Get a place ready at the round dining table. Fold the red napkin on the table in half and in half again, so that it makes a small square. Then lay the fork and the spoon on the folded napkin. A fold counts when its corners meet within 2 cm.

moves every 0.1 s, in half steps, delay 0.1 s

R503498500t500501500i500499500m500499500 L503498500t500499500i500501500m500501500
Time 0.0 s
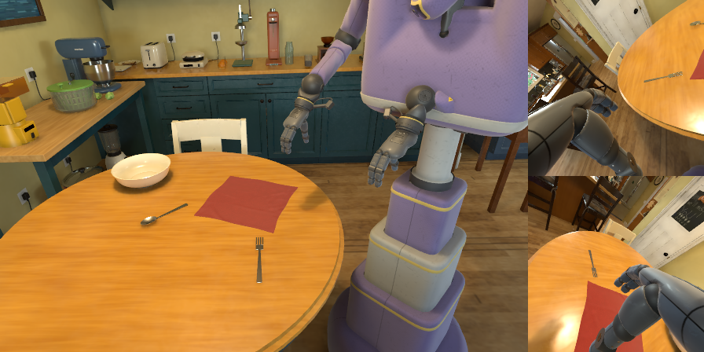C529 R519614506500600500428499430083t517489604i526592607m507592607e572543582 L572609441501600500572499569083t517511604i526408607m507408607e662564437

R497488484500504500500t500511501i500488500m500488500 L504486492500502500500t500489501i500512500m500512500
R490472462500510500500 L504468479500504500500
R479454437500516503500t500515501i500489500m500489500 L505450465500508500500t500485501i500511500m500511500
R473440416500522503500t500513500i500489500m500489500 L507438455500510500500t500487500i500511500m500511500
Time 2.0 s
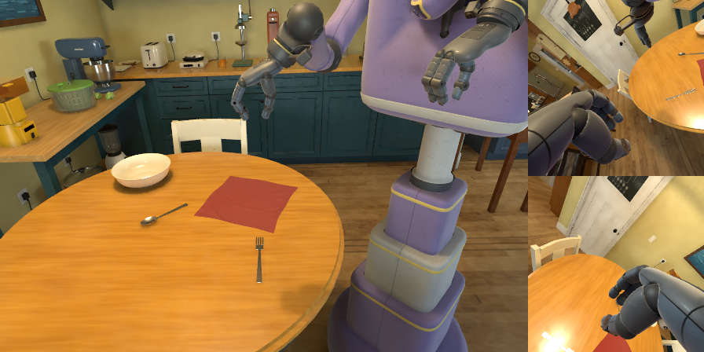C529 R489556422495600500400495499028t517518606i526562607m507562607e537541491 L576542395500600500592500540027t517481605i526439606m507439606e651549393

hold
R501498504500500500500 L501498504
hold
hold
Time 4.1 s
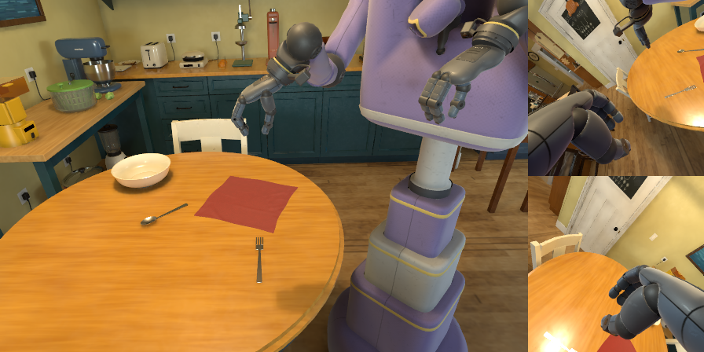C529 R489568423495600500400495500028t517518606i526562607m507562607e540554490 L576554395500600500591500540027t517481605i526439606m507439606e651561393

R503544503e506544495 L503546503e504544499
R503538503e503542495 L503540503e502542499
R501536502e503540495 L501536502e499540498
R501538502e503540495 L501538502e499540498
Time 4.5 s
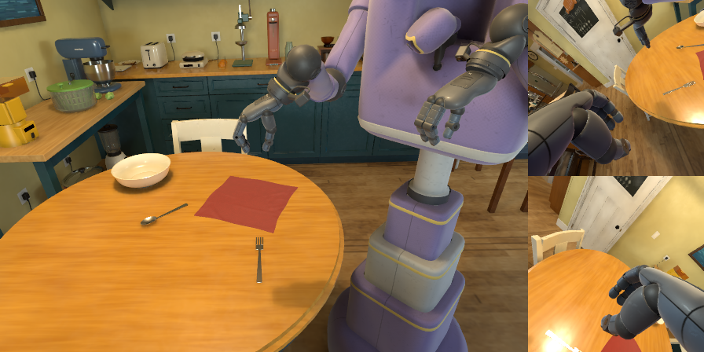C529 R489578423495600500400495500028t517518606i526562607m507562607e541564489 L576564395500600500591500540027t517481605i526439606m507439606e651570393

R501538502e502542496 L501538502e499542498
R501540502e502542496 L501540502e499542498
R503538503e502542496 L501536502e496542498
R503538503e502542496 L503538503e499542498
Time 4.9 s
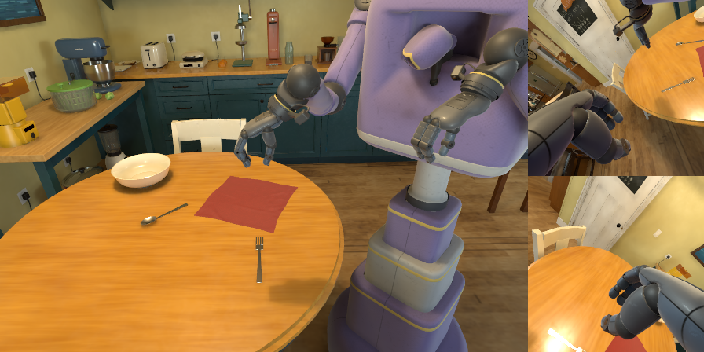C529 R489587423495600500400495500028t517518606i526562607m507562607e542573489 L576573395500600500591500540027t517481605i526439606m507439606e651579393

R501538502e501542494 L503538503e499542498
R501536502e501542494 L501538502e497542497
R501538502e502542493 L501538502e497542497
R501540502e503542495 L501538502e499542498
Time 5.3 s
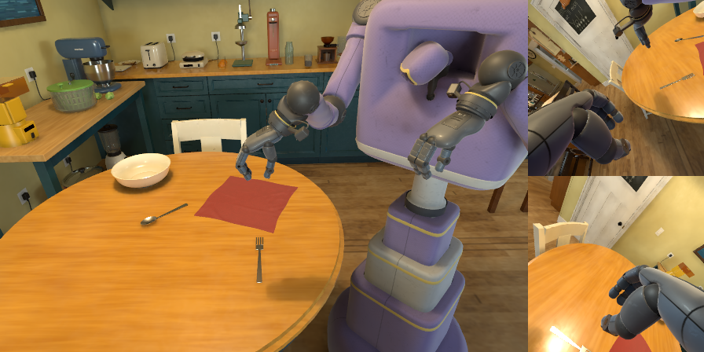C529 R489596423495600500400495500028t517518606i526562607m507562607e542583488 L576582395500600500591500540027t517481605i526439606m507439606e651588392

R501538502e502542496 L501538502e499542498
R503536503e499542496 L501538502e496542498
R503538503e499544496 L501538502e496542498
R501538502e501542494 L501538502e495542497
